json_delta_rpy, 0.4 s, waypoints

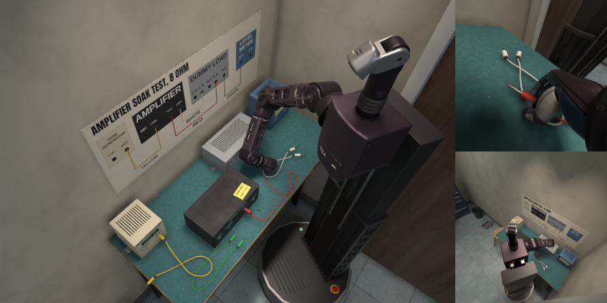R 121 -333 1, -22 -34 -91, -84 54 0, 2, tips 15 27 90, 15 48 92, 5 37 54, -8 33 49, -18 34 44. Base. Camera 607 447 1234, -21 -59 -78, -94 35 -2

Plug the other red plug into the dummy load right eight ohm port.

{"arm": {"position": {"x": 0.4, "y": -0.1, "z": 15.6}, "rotation": {"roll": -0.1, "pitch": -0.5, "yaw": 0.5}, "grip": 0.00, "thumb": {"thumb_x": 1.3, "thumb_y": 16.0, "thumb_z": -8.0}, "index": {"index_x": 3.0, "index_y": -15.0, "index_z": -9.8}, "middle": {"middle_x": 0.0, "middle_y": 0.5, "middle_z": -0.9}, "ring": {"ring_x": 0.0, "ring_y": 0.5, "ring_z": -0.9}, "little": {"little_x": 0.1, "little_y": 0.8, "little_z": -0.7}}, "base": {"forward": 0.1, "left": 0.1, "turn_left": 0.0}}
